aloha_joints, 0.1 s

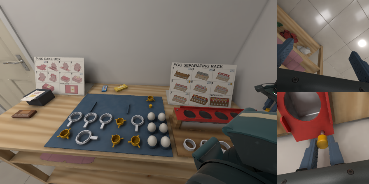R joints 97 114 -92 60 -105 89 -109, 83 -807 134, -11 -16 -98, 82 -57 0, 20. L joints 46 103 -38 113 101 -94 15, 314 474 208, 0 0 -100, 0 100 0, 110. Torso joints 384. Base. Head -31 35. Camera 105 -45 509, 70 -41 -58, -51 -86 0
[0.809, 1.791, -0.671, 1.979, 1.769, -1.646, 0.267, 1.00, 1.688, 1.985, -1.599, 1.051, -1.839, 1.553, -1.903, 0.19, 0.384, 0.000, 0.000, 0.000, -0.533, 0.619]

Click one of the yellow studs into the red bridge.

[0.809, 1.791, -0.671, 1.979, 1.769, -1.646, 0.267, 1.00, 1.696, 1.987, -1.644, 1.046, -1.822, 1.516, -1.900, 0.09, 0.384, 0.000, 0.000, 0.000, -0.533, 0.619]
